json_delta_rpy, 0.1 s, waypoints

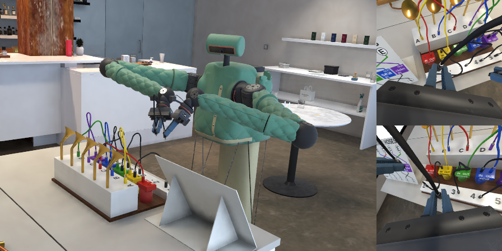R 670 137 266, 59 41 -69, 45 -88 -14, 13. L 721 278 294, 63 -17 -76, -46 -87 -19, 12. Base. Camera 1855 1626 780, -66 -71 -25, -74 67 6

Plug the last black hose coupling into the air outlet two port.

{"right": {"position": {"x": 8.4, "y": 7.2, "z": -6.2}, "rotation": {"roll": 2.1, "pitch": 0.0, "yaw": -0.5}, "grip": 0.00}, "left": {"position": {"x": 13.5, "y": 14.8, "z": -21.0}, "rotation": {"roll": -2.4, "pitch": -0.6, "yaw": 1.3}, "grip": 0.00}, "base": {"forward": -0.5, "left": 0.1, "turn_left": 0.0}}
